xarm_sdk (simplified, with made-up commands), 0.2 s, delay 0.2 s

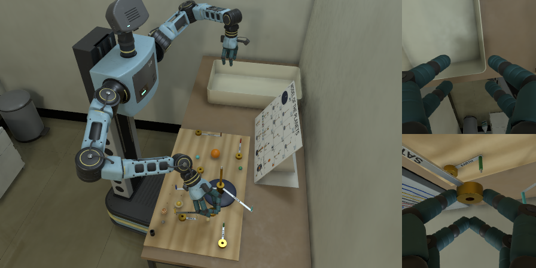R 561 -386 119, 65 -22 -73, 32 95 0, 26, tips 19 -20 130, 19 22 131, -19 6 126, -19 -6 126. L 387 370 272, 0 0 -100, 0 -100 0, 43, tips 19 30 131, 19 -29 131, -19 -29 131, -19 29 131. Base. Camera 738 -1008 1175, -24 66 -71, 94 34 0
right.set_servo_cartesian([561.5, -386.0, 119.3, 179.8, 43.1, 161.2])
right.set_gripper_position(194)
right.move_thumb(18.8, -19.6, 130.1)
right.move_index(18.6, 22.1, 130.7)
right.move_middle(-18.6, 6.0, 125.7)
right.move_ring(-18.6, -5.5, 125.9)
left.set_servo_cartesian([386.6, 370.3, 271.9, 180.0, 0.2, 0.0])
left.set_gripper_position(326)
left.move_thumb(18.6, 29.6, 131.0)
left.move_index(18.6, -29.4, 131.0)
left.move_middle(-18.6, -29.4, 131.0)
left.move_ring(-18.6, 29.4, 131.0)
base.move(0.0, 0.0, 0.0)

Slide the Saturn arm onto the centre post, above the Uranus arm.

right.set_servo_cartesian([560.5, -308.3, 214.1, 179.8, 42.2, 181.6])
right.set_gripper_position(76)
right.move_thumb(18.8, 6.5, 118.1)
right.move_index(18.6, -17.1, 107.6)
right.move_middle(-18.6, -15.3, 111.4)
right.move_ring(-18.6, 15.7, 111.7)
left.set_servo_cartesian([386.7, 370.5, 271.9, 180.0, 0.1, 0.0])
left.set_gripper_position(327)
left.move_thumb(18.6, 29.5, 131.3)
left.move_index(18.6, -29.4, 131.5)
left.move_middle(-18.6, -29.4, 131.5)
left.move_ring(-18.6, 29.4, 131.5)
base.move(0.0, -0.1, 0.0)
